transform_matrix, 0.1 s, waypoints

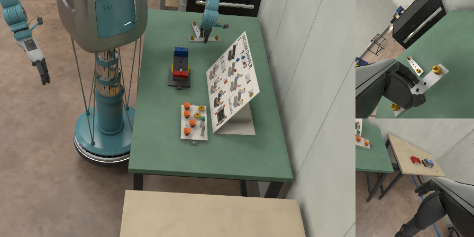R 338 -455 1153, 0 0 -100, 100 0 0, 96, tips 15 -12 123, 21 106 124, 4 106 125. L 264 441 946, 1 0 -100, 88 -48 1, 26, tips 15 -26 124, 21 -66 126, 4 -67 126. Base. Camera 1570 -794 2198, -53 45 -72, 58 81 8
right matrix: 0.000 1.000 0.001 0.338 1.000 0.000 0.000 -0.455 0.000 0.001 -1.000 1.153; gripper: 0.096; thumb: 0.015 -0.012 0.123; index: 0.021 0.106 0.124; middle: 0.004 0.106 0.125
left matrix: 0.481 0.877 0.007 0.264 0.877 -0.481 0.001 0.441 0.004 0.006 -1.000 0.946; gripper: 0.026; thumb: 0.015 -0.026 0.124; index: 0.021 -0.066 0.126; middle: 0.004 -0.067 0.126
base: 0.000 0.000 0.000

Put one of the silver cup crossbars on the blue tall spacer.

right matrix: 0.000 1.000 0.001 0.338 1.000 0.000 0.001 -0.455 0.001 0.001 -1.000 1.153
left matrix: 0.464 0.886 0.005 0.282 0.886 -0.464 0.000 0.397 0.002 0.005 -1.000 0.977; gripper: 0.011; thumb: 0.016 -0.033 0.123; index: 0.021 -0.061 0.124; middle: 0.004 -0.064 0.124
